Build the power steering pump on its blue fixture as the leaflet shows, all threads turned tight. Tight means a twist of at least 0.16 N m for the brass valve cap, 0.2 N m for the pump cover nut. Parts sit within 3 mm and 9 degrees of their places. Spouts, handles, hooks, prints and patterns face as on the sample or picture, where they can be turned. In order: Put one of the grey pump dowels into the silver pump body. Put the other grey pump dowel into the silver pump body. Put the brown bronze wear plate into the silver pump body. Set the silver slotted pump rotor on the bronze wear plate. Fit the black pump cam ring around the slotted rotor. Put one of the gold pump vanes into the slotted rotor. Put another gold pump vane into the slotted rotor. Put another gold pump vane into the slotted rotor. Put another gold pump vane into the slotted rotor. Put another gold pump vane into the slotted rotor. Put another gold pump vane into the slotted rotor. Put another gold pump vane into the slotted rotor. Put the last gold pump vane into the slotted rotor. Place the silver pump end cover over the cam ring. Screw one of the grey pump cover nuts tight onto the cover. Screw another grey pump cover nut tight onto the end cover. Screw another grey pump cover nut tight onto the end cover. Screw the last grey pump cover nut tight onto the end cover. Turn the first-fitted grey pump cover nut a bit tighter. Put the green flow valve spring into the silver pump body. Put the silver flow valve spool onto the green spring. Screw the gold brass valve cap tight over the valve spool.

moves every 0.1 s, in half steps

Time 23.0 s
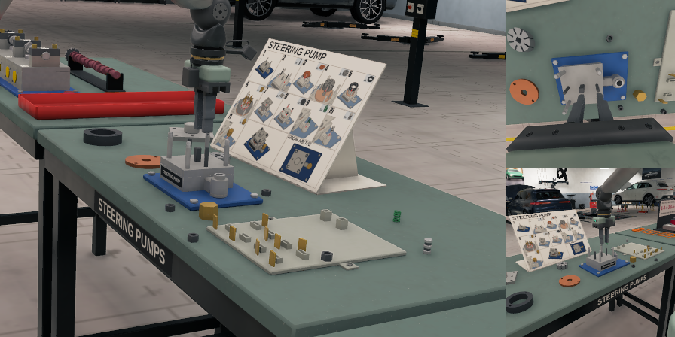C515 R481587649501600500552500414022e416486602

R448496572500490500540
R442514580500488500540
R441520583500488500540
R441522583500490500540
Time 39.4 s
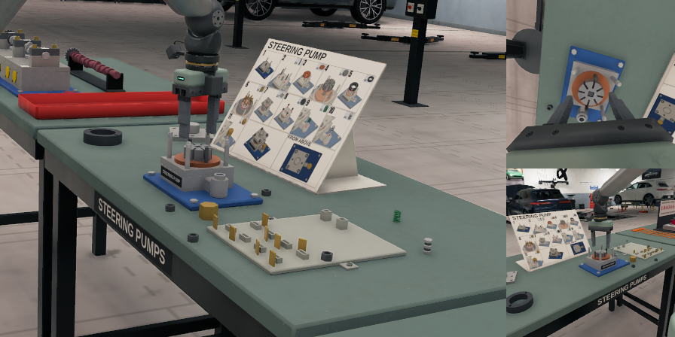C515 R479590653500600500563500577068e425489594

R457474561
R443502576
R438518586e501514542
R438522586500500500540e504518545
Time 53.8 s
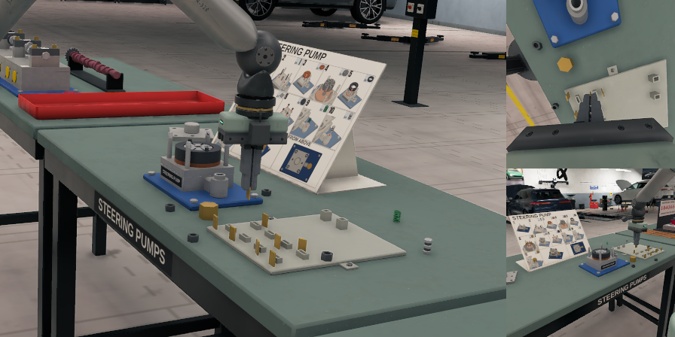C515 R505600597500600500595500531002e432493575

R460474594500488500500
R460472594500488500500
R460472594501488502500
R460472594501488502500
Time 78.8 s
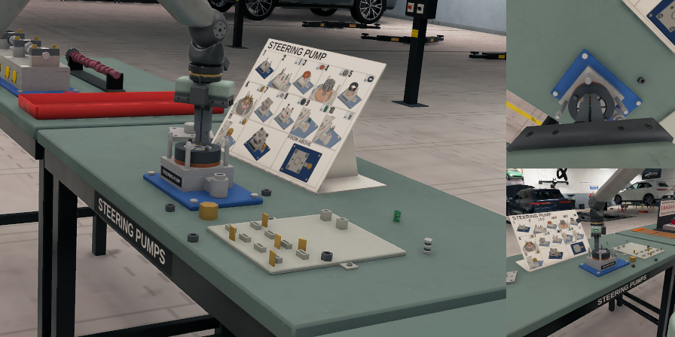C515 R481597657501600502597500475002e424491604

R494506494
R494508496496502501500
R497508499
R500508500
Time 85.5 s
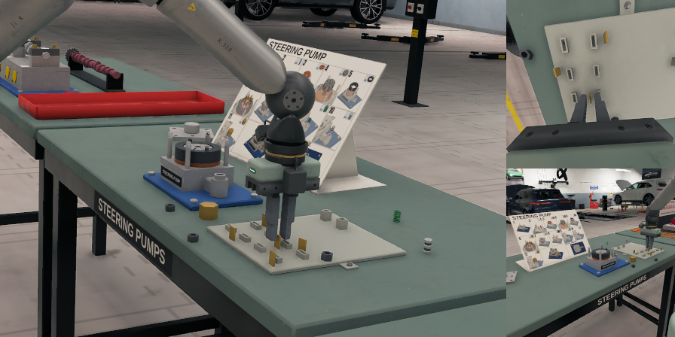C515 R519613567500600501588500548009e444505560

hold
hold
hold
hold
R491484516498504501500
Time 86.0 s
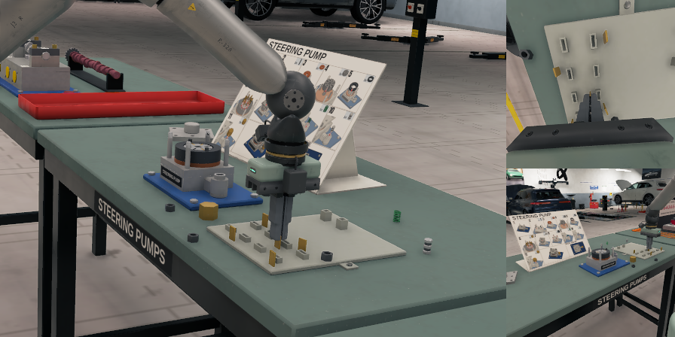C515 R520613567500600501588500548002e444505560

R482468535498508501500
R470464563499516498500
R458470582500524500500
R453472594500526500500
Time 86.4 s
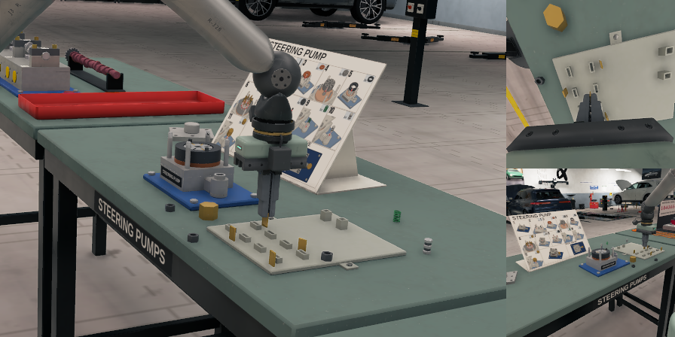C515 R513606580500600500593500537002e438498567

R453472594500526500500
R453472594501526502500
R453472594501526502500
R453472592500526500500
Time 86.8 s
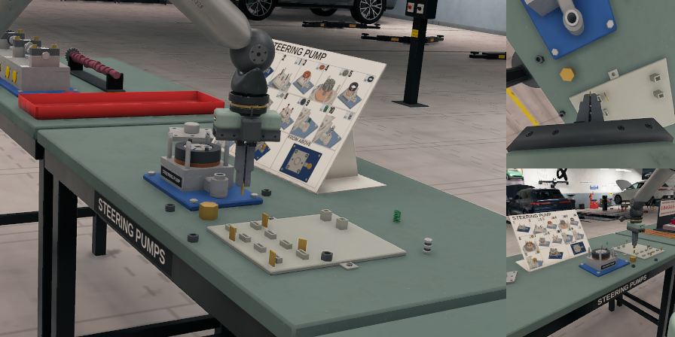C515 R502600601500600500598500517002e430491578

R453470592500526500500
R453472594501526502500
R455472593501526502500
R453472594500526500500
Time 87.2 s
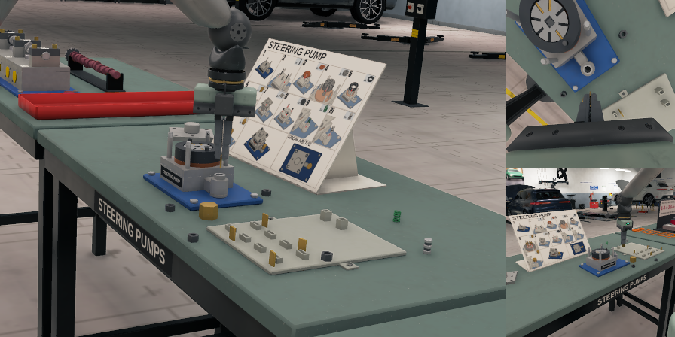C515 R493594619500600500600500499002e423487587

R453472594500526500500
R454476591500524500500
R457482586500524500500
R468504563501516502500
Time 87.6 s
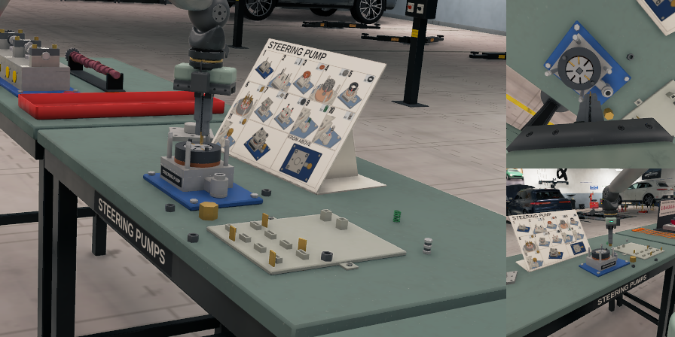C515 R481588641500600499597499478002e417485595

R484526539503506501500
R493522517502502499500
hold
R500500500
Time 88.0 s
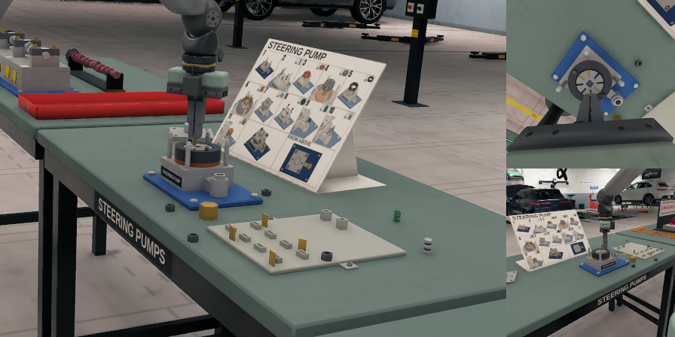C515 R478592647500600500597500475002e418486598

hold
hold
hold
R500502500
R499506498
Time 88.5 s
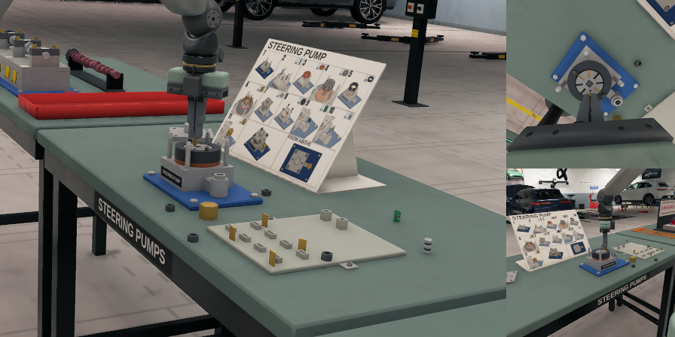C515 R478592647500600500597500475002e418486598

R499510498
R499512498
R500512500
R500510500
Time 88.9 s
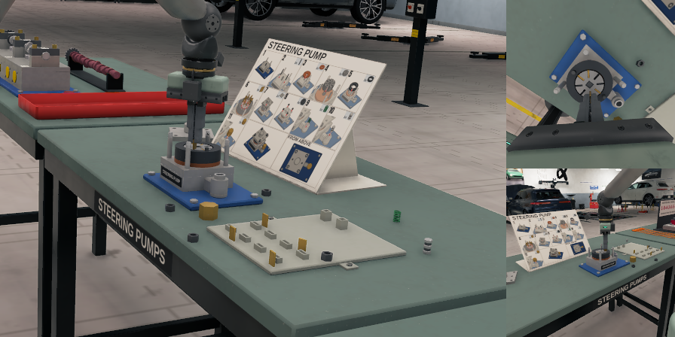C515 R478594647500600500597500475002e419487598

R500510500
R500510500
R500510500
R500510500
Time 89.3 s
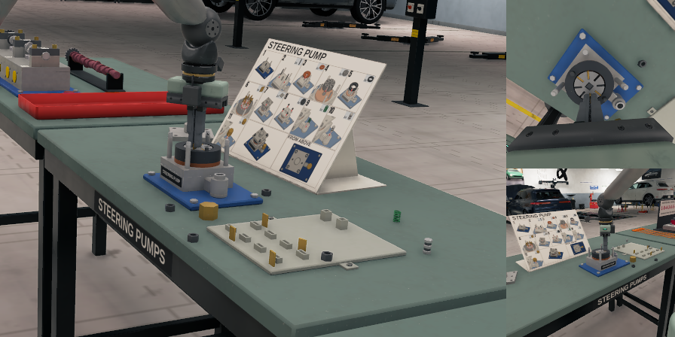C515 R478597647500600500597500475002e420487599

R500508500
hold
hold
R500500500500500500513
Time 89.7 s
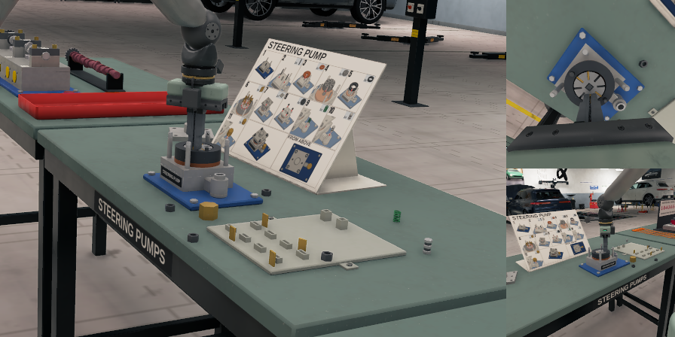C515 R478597647500600500597500475002e420488599

hold
hold
hold
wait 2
R503476495
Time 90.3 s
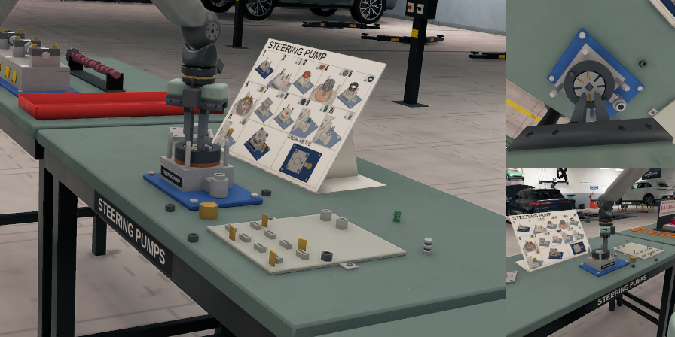C515 R478597646500600500597500475015e420488599

R508454487
R522456465500492500500
R536472444499482503500
R548494429500474500500
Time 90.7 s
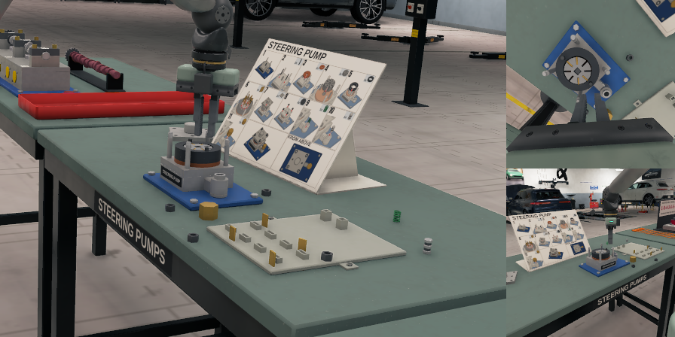C515 R485589637500600500599500484015e419486594

R549514427500468500500
R549526427500466500500
R549530427500464500500
R549530425500464500500
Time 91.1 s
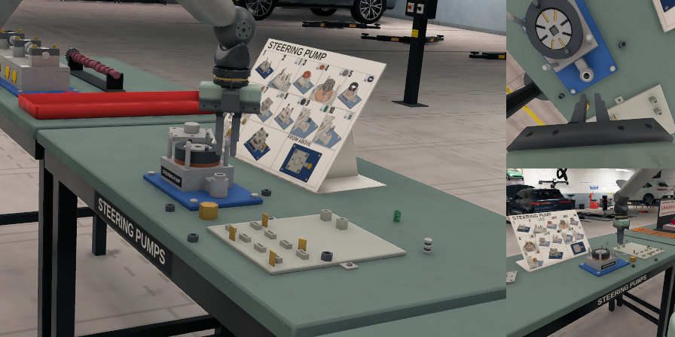C515 R496594620500600500599500511015e425488587

R549530427500464500500
R547530427499464498500
R547530427499464498500
R547530427500464500500
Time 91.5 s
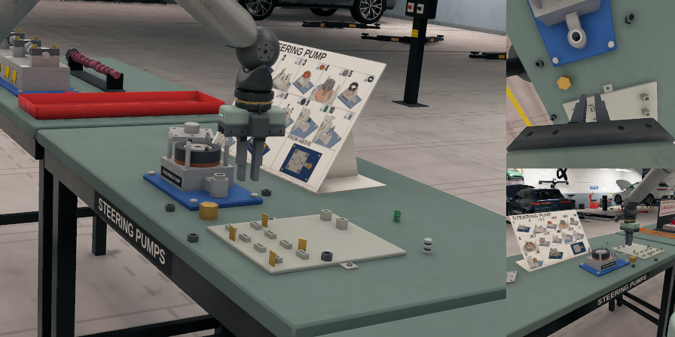C515 R507601604500600500592500538015e434494579

R548530429500466500500
R538534443500470500500
R525536462499476498500
R513522481499486498500
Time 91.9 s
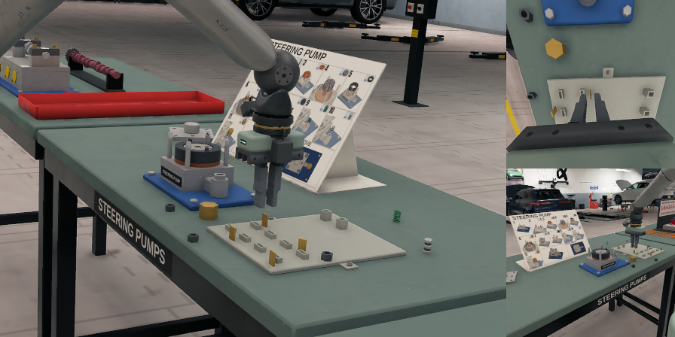C515 R514609593500600500582500557015e441501572

hold
R500500500
hold
R500504500500502500500
R498518501
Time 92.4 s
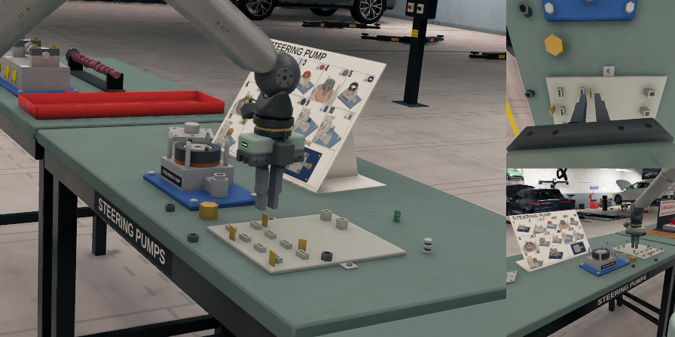C515 R515609593500600500582500557015e441501572

R499530503500504500500
R501520502
hold
R500500500
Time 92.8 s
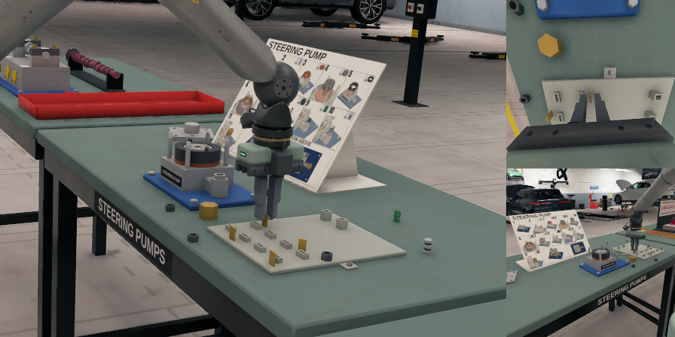C515 R514613593500600500583500555015e443503572

R500500500502500499486
hold
R500500500500500500500
hold
